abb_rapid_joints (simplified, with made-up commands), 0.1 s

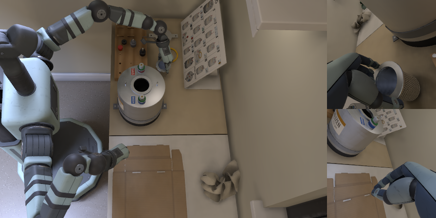R joints 159 78 68 133 78 -26 -60, 361 -264 1047, 0 0 -100, 83 56 0, 0, tips 13 37 104, 14 46 105, 5 37 57, -8 35 50. L joints 110 27 23 57 -10 -51 -79, 622 230 848, -1 0 -100, -35 94 0, 47, tips 13 0 105, 13 -82 106, 5 -37 55, -8 -34 49. Torso joints 653. Base. Camera 372 -599 2264, 14 38 -91, 99 -14 9
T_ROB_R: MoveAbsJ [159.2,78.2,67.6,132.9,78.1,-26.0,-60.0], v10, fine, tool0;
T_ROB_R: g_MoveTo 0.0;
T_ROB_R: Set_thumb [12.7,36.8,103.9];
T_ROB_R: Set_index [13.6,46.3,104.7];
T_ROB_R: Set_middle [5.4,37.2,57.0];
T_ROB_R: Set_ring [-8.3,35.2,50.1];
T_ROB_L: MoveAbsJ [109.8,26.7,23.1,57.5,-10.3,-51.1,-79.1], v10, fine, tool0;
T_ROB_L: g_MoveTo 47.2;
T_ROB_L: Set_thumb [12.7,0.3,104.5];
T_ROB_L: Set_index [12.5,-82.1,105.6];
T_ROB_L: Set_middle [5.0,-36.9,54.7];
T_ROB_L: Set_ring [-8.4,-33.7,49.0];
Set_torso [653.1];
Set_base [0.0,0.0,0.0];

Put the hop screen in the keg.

T_ROB_R: MoveAbsJ [159.3,78.3,67.6,133.0,78.2,-26.0,-60.0], v10, fine, tool0;
T_ROB_R: g_MoveTo 0.4;
T_ROB_R: Set_thumb [12.6,39.2,103.0];
T_ROB_R: Set_index [13.8,43.7,103.8];
T_ROB_R: Set_middle [5.4,37.2,57.1];
T_ROB_R: Set_ring [-8.2,35.3,49.6];
T_ROB_L: MoveAbsJ [114.8,26.8,22.3,60.2,-9.3,-52.4,-77.7], v200, fine, tool0;
T_ROB_L: g_MoveTo 32.4;
T_ROB_L: Set_thumb [12.9,-9.1,104.6];
T_ROB_L: Set_index [12.6,-73.9,106.9];
T_ROB_L: Set_middle [5.0,-36.9,54.6];
T_ROB_L: Set_ring [-8.4,-34.5,48.1];
Set_base [-0.1,-0.2,0.0];
